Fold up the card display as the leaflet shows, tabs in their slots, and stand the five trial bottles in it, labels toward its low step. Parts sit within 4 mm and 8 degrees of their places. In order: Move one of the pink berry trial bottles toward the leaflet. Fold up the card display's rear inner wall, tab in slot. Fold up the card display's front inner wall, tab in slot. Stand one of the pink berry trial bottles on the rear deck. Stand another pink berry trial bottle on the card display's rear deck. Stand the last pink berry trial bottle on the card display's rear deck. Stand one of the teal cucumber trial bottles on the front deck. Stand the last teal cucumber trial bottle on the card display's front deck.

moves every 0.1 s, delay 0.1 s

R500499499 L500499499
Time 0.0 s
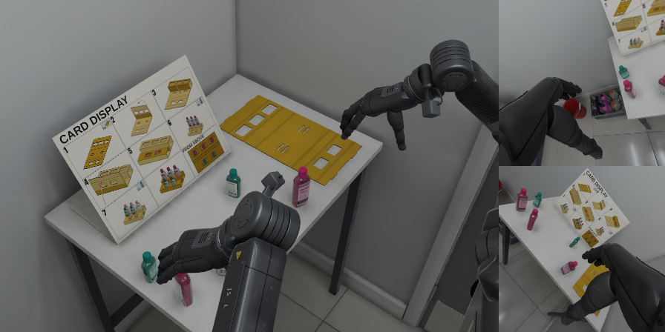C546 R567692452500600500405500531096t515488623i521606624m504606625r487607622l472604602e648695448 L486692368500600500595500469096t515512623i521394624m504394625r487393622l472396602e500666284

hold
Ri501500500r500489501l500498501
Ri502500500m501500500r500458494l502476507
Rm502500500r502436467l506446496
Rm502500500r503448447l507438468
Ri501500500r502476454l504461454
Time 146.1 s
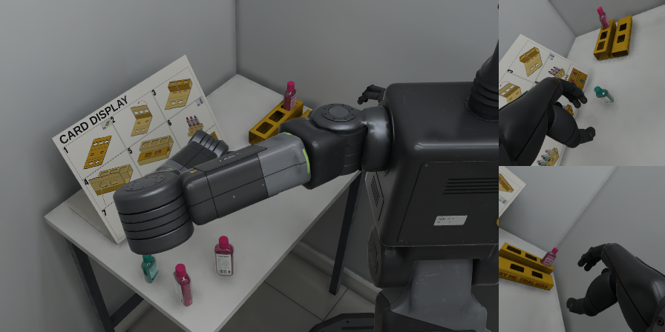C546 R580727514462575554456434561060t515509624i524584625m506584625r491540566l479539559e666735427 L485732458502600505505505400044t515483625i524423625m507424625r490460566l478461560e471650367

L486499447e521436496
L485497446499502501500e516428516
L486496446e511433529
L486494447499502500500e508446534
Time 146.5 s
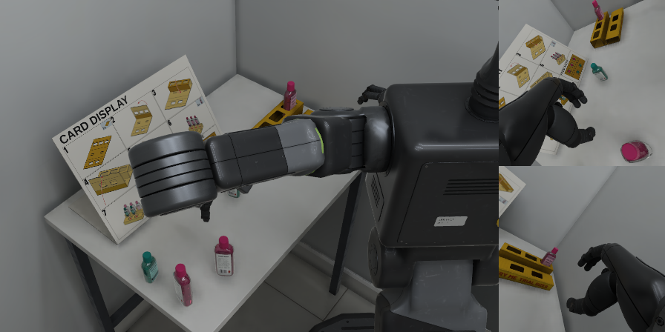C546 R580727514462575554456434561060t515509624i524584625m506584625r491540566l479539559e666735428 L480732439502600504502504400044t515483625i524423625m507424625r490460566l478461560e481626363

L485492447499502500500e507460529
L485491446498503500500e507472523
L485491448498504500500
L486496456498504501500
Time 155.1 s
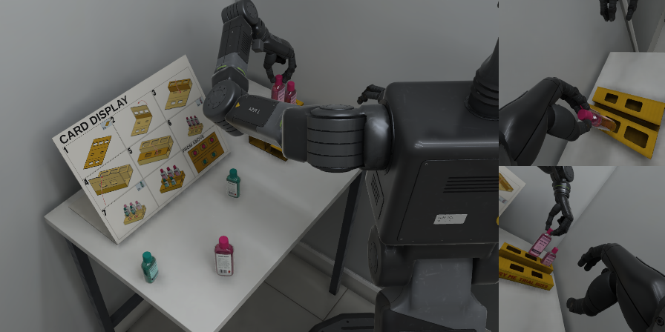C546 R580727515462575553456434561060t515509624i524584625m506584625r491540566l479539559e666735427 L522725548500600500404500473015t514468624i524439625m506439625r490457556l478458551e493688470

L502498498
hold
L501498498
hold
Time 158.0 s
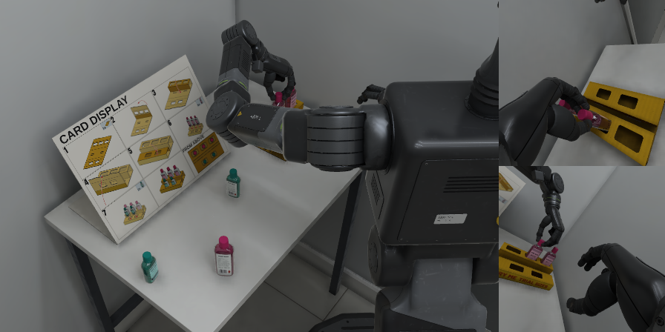C546 R580727515462575553456434561060t515509624i524584625m506584625r491540566l479539559e666735427 L522739547502600499404501472016t515469625i524439625m506438625r490457556l478458551e495694468

Lt500502500i500498500m500498500
Lt500502500i500497500m500497500
Lt500506500i500495500m500494500r500501501l500501501
Lt500507500i500493500m500493500r500500503
Lr500501504l501502505
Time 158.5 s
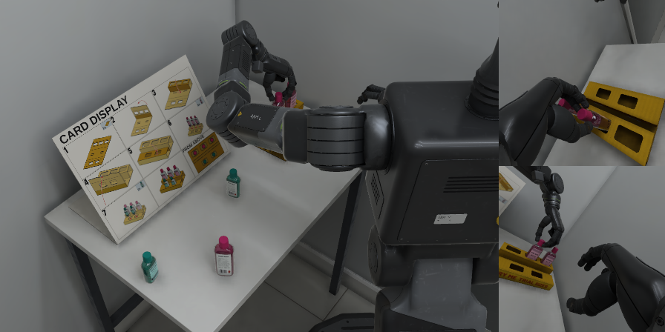C546 R580727515462575553456434561060t515509624i524584625m506584625r491540566l479539559e666735427 L522739547502600499404501472025t515474625i524434625m506433625r490458557l478459551e495694468

Lr500503504l500501504
Lr500502506l501502504
Lt501500500l500501505
Lr500500504
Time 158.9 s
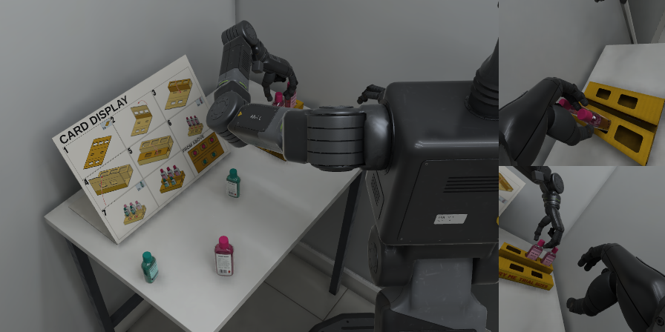C546 R580727515462575553456434561060t515509624i524584625m506584625r491540566l479539559e666735427 L522739547502600499404501472033t515478625i524430625m506429625r490460563l479461556e495694468

Lt500499500l500500502
Ll500500501
Lr500500501
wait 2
L501488499
L501475499
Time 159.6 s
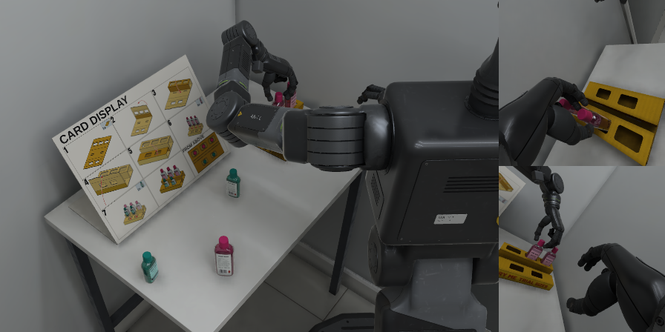C546 R580727515462575553456434561060t515509624i524584625m506584625r491540566l479539559e666735427 L522739547502600499404501472033t515477625i524430625m506429625r490460566l478461560e495694468

L501460500
L501455499
L501467499
hold
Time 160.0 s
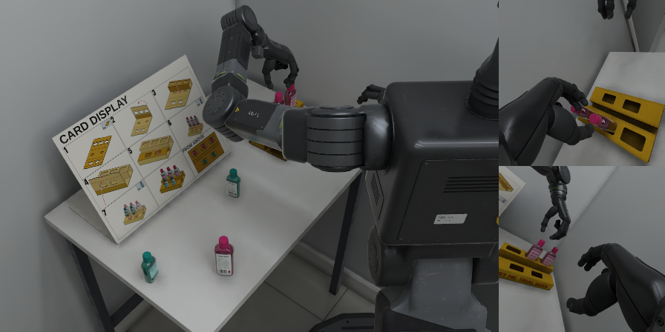C546 R580727515462575553456434561060t515509624i524584625m506584625r491540566l479539559e666735427 L522726547502600499404501472033t515477625i524430625m506429625r490460566l478461560e493690469

hold
hold
B499501503
B498505512
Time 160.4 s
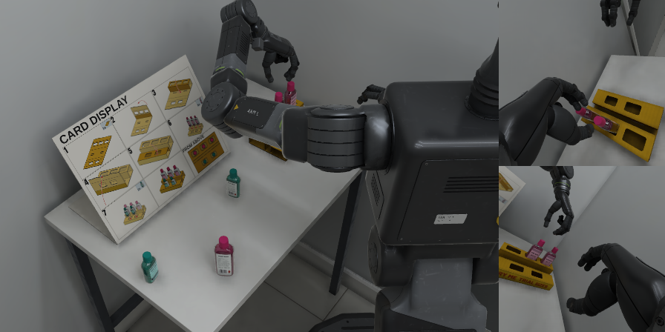C546 R580727515462575553456434561060t515509624i524584625m506584625r491540566l479539559e666735427 L522723547502600499404501472033t515477625i524430625m506429625r490460566l478461560e493689469

B495509525
B492514538
B490518549
B488522558
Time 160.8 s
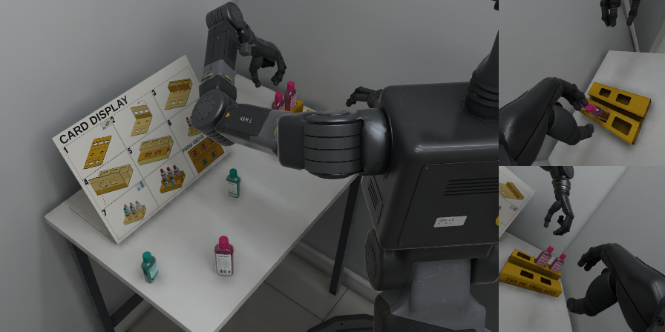C546 R570728512458575551452434558060t515509624i524584625m506584625r491540566l479539559e661735430 L510723540501600499406501465033t515477625i524430625m506429625r490460566l478461560e485689459

B486525566
B485527571
B485527575
B484527575
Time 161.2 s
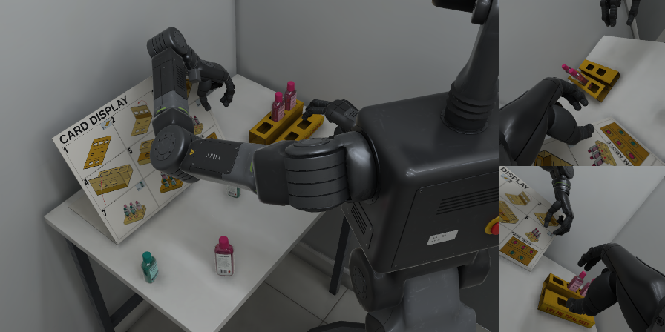C546 R540728498449575541442434548060t515509624i524584625m506584625r491540566l479539559e646735435 L476723513502600499415501448033t515477625i524430625m506429625r490460566l478461560e468689430

B484527573
B485526569
B487522561
B489519553
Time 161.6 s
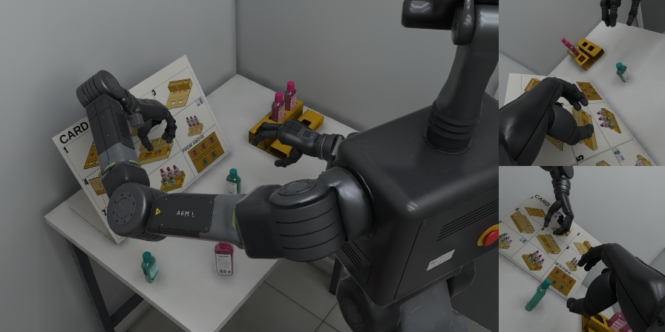C546 R511727475441575529432434533060t515509624i524584625m506584625r491540566l479539559e628735438 L445723476502600500428502430033t515477625i524430625m506429625r490460566l478461560e456689394

L503498502 B492516544
B494512532
B496507519
hold
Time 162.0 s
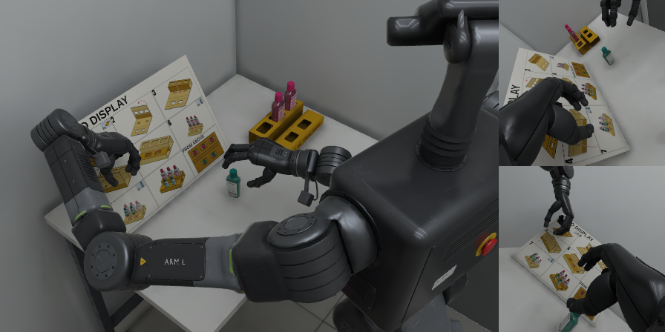C546 R497727459438575521429434524060t515509624i524584625m506584625r490540566l479539559e618735438 L431723451502600500439502421033t515477625i524430625m506429625r490460566l478461560e453689371

hold
hold
hold
hold
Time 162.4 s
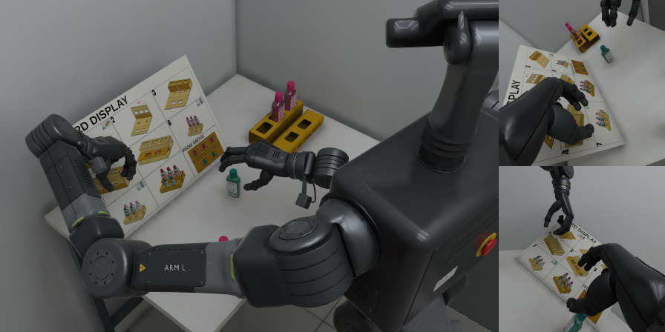C546 R496727458437575520428434523060t515509624i524584625m506584625r491540566l479539559e617735438 L430723449502600500439501420033t515477625i524430625m506429625r490460566l478461560e453689369

hold
hold
hold
hold
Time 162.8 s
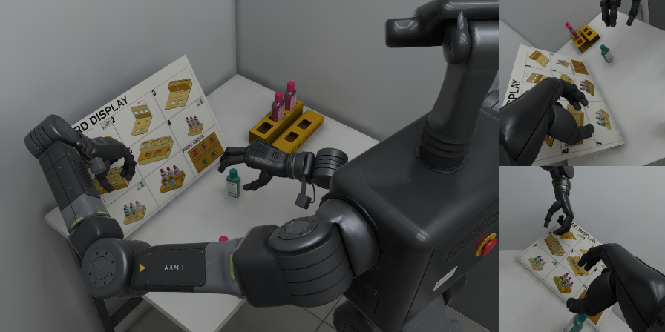C546 R495727457437575520428434523060t515509624i524584625m506584625r491540566l479539559e617735438 L430723449502600500439501420033t515477625i524430625m506429625r490460566l478461560e453689369

R500498496499493497500t500504500i500496500m500496500
R499497492498486494500t500505500i500495500m500495500
R499495490499483492500t500505500i500495500
R499495487499483492500t500504500i500495500m500495500
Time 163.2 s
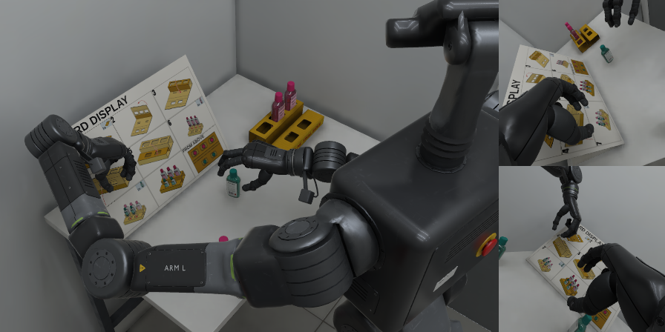C546 R495727455440579512423438515052t515513624i524580625m506580625r491540566l479539559e616733446 L430723449502600500439501420033t515477625i524430625m506429625r490460566l478461560e453689369

R498495484499482492500t500502500i500499500m500499500
R498495483499482492500t501512498i500494499m500495499r500500499l500500499
R498495483500482492500t499500500i500499500m500500501r500500501l501500500
R498495482500482491500t500508499i500495499m500495499r500500499l500500499
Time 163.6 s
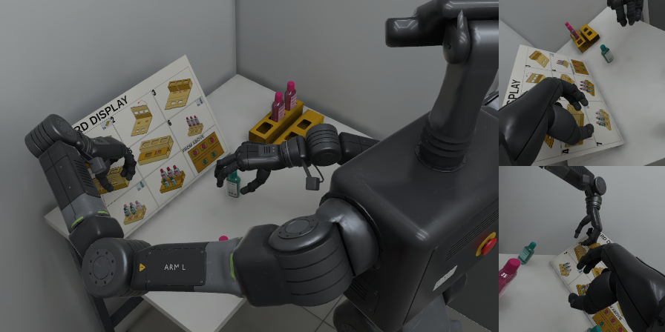C546 R494726448448585498415448496041t516520624i524576625m506576625r491540565l479539559e613725464 L430723449502600500439501420033t515477625i524430625m506429625r490460566l478461560e453689369

R497495482501482492500t499496501i500501501m500501501r500500501l500500501
R497496482501483492500
R497497482502482492500
R497497482502482492500t500498500i500501500
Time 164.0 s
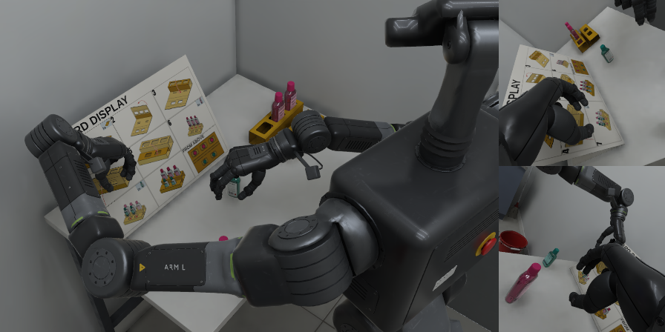C546 R493725441460591488413458474043t515518624i524576626m506576625r491540566l479539560e605716476 L430723449502600500439501420033t515477625i524430625m506429625r490460566l478461560e453689369

R497497483503483493500
R497497483503483493500
R497497484504482493500
R497497484504482493500
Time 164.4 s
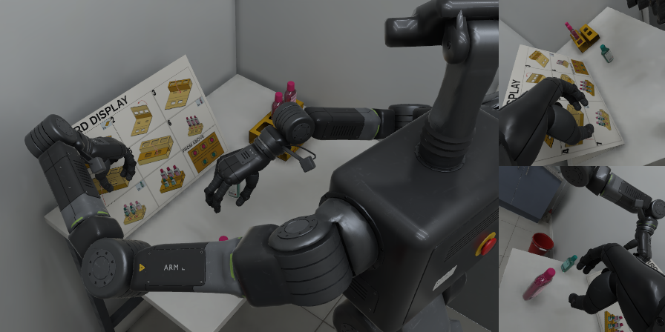C546 R492724434473595484418469451044t515517624i524576625m506576626r491540566l479539560e595708481 L430723449502600500439501420033t515477625i524430625m506429625r490460566l478461560e453689368

R497498485504482494500
R498498486505483494500
R498498487505483495500
R498498488506483495500
